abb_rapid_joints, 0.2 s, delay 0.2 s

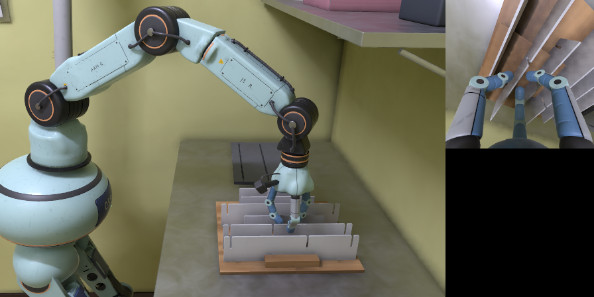R joints 24 47 70 3 57 -116, 564 -251 80, 0 0 -100, -1 100 0, 26, tips 0 -21 147, 18 11 147, -18 11 147. Torso joints 303. Base. Camera 376 -1043 596, 4 92 -39, 100 -3 2
MoveAbsJ [23.7,47.2,70.3,2.8,56.8,-115.7], vmax, fine, tool0;
g_MoveTo 26.2;
Set_thumb [0.0,-21.1,146.9];
Set_index [18.1,10.6,146.8];
Set_middle [-18.5,10.7,146.9];
Set_torso [302.5];
Set_base [0.0,0.0,0.0];

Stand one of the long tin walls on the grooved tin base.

MoveAbsJ [23.7,47.9,70.5,2.9,55.9,-115.7], vmax, fine, tool0;
g_MoveTo 23.5;
Set_thumb [0.0,-18.0,146.9];
Set_index [15.6,9.2,146.8];
Set_middle [-16.0,9.3,146.9];
Set_base [0.1,0.0,0.0];
